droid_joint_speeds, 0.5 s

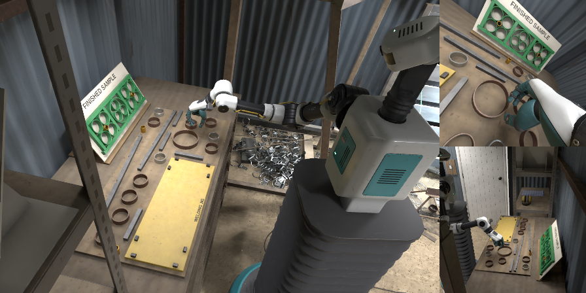R joints 9 44 95 29 -69 26, 483 -503 101, 1 0 -100, 93 -37 0, 24, tips 15 27 125, 24 66 125, 6 66 125, -10 40 66, -22 39 59. Torso joints 442. Base. Camera 471 617 959, -7 -75 -66, -100 2 9

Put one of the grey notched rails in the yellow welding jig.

[-0.01, 0.01, 0.02, 0.00, 0.00, 0.02, 0.75, 0.000, 0.000, 0.000, 0.000, 0.000, 0.000, 0.000, 0.000, 0.000, 0.000, 0.000, 0.000, 0.000, 0.000, 0.000, 0.000, 0.181, -0.095, 0.213]
